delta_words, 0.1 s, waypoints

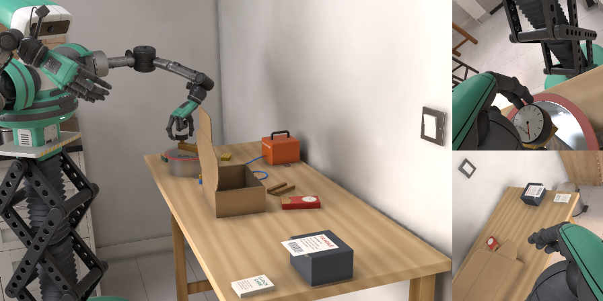R -350 203 1375, 57 45 69, 60 35 -72, 96, tips 15 -12 123, 21 106 124, 4 106 125, -13 107 122, -28 104 102. L -193 521 1961, 1 100 1, 87 -1 49, 59, tips 15 -10 124, 24 -84 126, 6 -84 125, -10 -41 64, -22 -39 58. Base. Camera 659, -1 29 96, 100 4 0

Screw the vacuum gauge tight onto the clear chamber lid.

R down 1 tipaway 0 L left 1 tipnear 1 ccw 16 open 1t500500500i500500500m500499500r500500501l500500500 B500500500
